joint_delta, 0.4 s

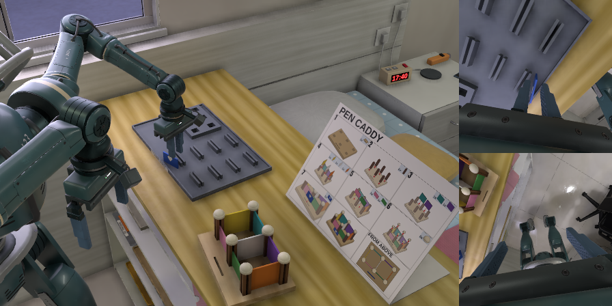R joints 125 21 -89 100 -56 97 -98, 351 -27 332, 0 0 -100, 0 -100 0, 110. L joints 65 119 -84 124 91 -69 -12, 211 504 71, 0 0 -100, -30 -95 0, 20. Torso joints 410. Base. Camera 799 -563 980, -29 74 -60, 93 37 1

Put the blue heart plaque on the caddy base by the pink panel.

L485484459491475549505500 B500500500
